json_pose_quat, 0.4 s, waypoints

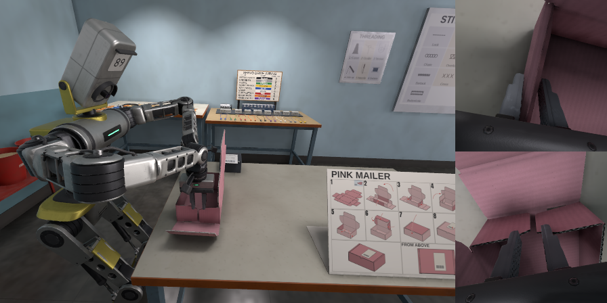R 439 -120 81, 2 7 -100, -100 0 -2, 27. L 444 112 44, 35 -1 -94, -2 -100 1, 20. Base. Camera 533 -715 541, 0 92 -39, 100 1 4
{"right": {"position": [0.439, -0.120, 0.081], "rotation": [0.031, -0.705, 0.708, 0.020], "gripper": 0.027}, "left": {"position": [0.444, 0.112, 0.044], "rotation": [0.006, 0.984, -0.008, 0.179], "gripper": 0.020}, "base": [0.000, 0.000, 0.000]}

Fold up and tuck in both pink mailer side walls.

{"right": {"position": [0.439, -0.122, 0.067], "rotation": [0.022, -0.705, 0.708, 0.025], "gripper": 0.028}, "left": {"position": [0.447, 0.122, 0.019], "rotation": [0.002, 0.971, -0.004, 0.239], "gripper": 0.006}}
